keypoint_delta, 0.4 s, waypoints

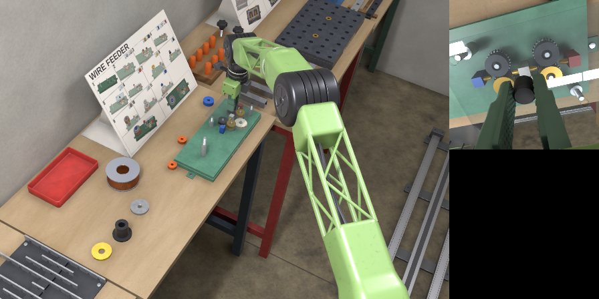R 144 1270 1400, 0 100 0, 46 0 89, 21. Base. Camera 1352, 7 72 69, 100 -9 0

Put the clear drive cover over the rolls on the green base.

R500505500510500519491500481 B500500500
